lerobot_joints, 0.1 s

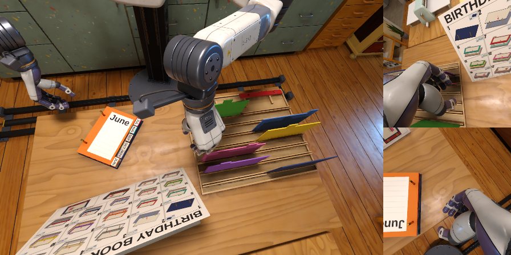R joints 59 49 -62 109 65 -83 104, 529 -153 102, -16 59 -79, 67 -52 -53, 31, tips 15 24 124, 21 70 125, 4 70 125, -13 71 121, -27 73 109. L joints 93 40 -82 75 69 -94 76, 658 283 230, -19 -21 -96, -70 -66 28, 27, tips 15 -26 124, 21 -68 125, 4 -67 125, -13 -68 121, -28 -70 109. Torso joints 654. Base. Camera 815 269 656, -40 3 -92, -11 99 8
{"right_j1.pos": 58.8, "right_j2.pos": 48.6, "right_j3.pos": -62.1, "right_j4.pos": 109.2, "right_j5.pos": 64.6, "right_j6.pos": -82.6, "right_j7.pos": 103.8, "right_grip.pos": 32, "right_thumb_x.pos": 15.1, "right_thumb_y.pos": 24.0, "right_thumb_z.pos": 124.1, "right_index_x.pos": 20.9, "right_index_y.pos": 69.5, "right_index_z.pos": 125.0, "right_middle_x.pos": 3.9, "right_middle_y.pos": 70.3, "right_middle_z.pos": 125.1, "right_ring_x.pos": -12.6, "right_ring_y.pos": 70.6, "right_ring_z.pos": 121.4, "right_little_x.pos": -27.4, "right_little_y.pos": 72.7, "right_little_z.pos": 109.0, "left_j1.pos": 92.6, "left_j2.pos": 40.1, "left_j3.pos": -81.7, "left_j4.pos": 74.6, "left_j5.pos": 69.5, "left_j6.pos": -94.4, "left_j7.pos": 75.7, "left_grip.pos": 28, "left_thumb_x.pos": 15.3, "left_thumb_y.pos": -26.0, "left_thumb_z.pos": 124.5, "left_index_x.pos": 21.0, "left_index_y.pos": -67.8, "left_index_z.pos": 125.0, "left_middle_x.pos": 3.8, "left_middle_y.pos": -67.2, "left_middle_z.pos": 125.1, "left_ring_x.pos": -12.7, "left_ring_y.pos": -67.6, "left_ring_z.pos": 121.3, "left_little_x.pos": -28.1, "left_little_y.pos": -70.2, "left_little_z.pos": 109.1, "t1.pos": 654.4, "forward.pos": 0.0, "left.pos": 0.0, "turn_left.pos": 0.0}

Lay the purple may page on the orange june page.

{"right_j1.pos": 58.8, "right_j2.pos": 48.6, "right_j3.pos": -62.1, "right_j4.pos": 109.2, "right_j5.pos": 64.6, "right_j6.pos": -82.6, "right_j7.pos": 103.8, "right_grip.pos": 32, "right_thumb_x.pos": 15.1, "right_thumb_y.pos": 24.1, "right_thumb_z.pos": 124.1, "right_index_x.pos": 20.9, "right_index_y.pos": 69.6, "right_index_z.pos": 124.8, "right_middle_x.pos": 3.9, "right_middle_y.pos": 70.2, "right_middle_z.pos": 125.1, "right_ring_x.pos": -12.6, "right_ring_y.pos": 70.7, "right_ring_z.pos": 121.4, "right_little_x.pos": -27.3, "right_little_y.pos": 72.7, "right_little_z.pos": 109.0, "left_j1.pos": 92.0, "left_j2.pos": 47.1, "left_j3.pos": -81.8, "left_j4.pos": 77.6, "left_j5.pos": 64.4, "left_j6.pos": -87.0, "left_j7.pos": 63.5, "left_grip.pos": 28, "left_thumb_x.pos": 16.0, "left_thumb_y.pos": -26.2, "left_thumb_z.pos": 124.0, "left_index_x.pos": 21.0, "left_index_y.pos": -68.2, "left_index_z.pos": 124.7, "left_middle_x.pos": 3.8, "left_middle_y.pos": -66.8, "left_middle_z.pos": 125.3, "left_ring_x.pos": -12.6, "left_ring_y.pos": -67.7, "left_ring_z.pos": 121.3, "left_little_x.pos": -28.0, "left_little_y.pos": -70.4, "left_little_z.pos": 109.1, "t1.pos": 654.2, "forward.pos": 0.0, "left.pos": 0.0, "turn_left.pos": 0.0}
